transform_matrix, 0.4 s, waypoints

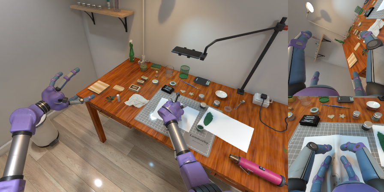R 720 -370 34, 58 -51 -64, -81 -23 -55, 44, tips 0 -32 179, 33 0 179, 4 31 178, -31 -4 179. L 780 225 296, 80 -60 -7, -58 -73 -37, 195, tips 0 110 179, 110 0 179, 0 -110 179, -110 0 179. Camera 101 -16 786, 72 -15 -68, -20 -98 0
right matrix: -0.127 -0.806 0.579 0.720 -0.831 -0.232 -0.505 -0.370 0.541 -0.545 -0.640 0.034; gripper: 0.044; thumb: 0.000 -0.032 0.179; index: 0.033 0.000 0.179; middle: 0.004 0.031 0.178; ring: -0.031 -0.004 0.179
left matrix: -0.168 -0.580 0.797 0.780 -0.332 -0.728 -0.600 0.225 0.928 -0.365 -0.070 0.296; gripper: 0.195; thumb: 0.000 0.110 0.179; index: 0.110 0.000 0.179; middle: 0.000 -0.110 0.179; ring: -0.110 0.000 0.179

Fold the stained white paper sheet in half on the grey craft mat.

right matrix: -0.125 -0.808 0.576 0.717 -0.831 -0.232 -0.505 -0.367 0.542 -0.542 -0.642 0.026; gripper: 0.029; thumb: 0.000 -0.024 0.179; index: 0.023 0.000 0.179; middle: 0.000 0.024 0.179; ring: -0.022 0.000 0.179
left matrix: -0.168 -0.580 0.797 0.780 -0.332 -0.728 -0.600 0.225 0.928 -0.365 -0.071 0.296
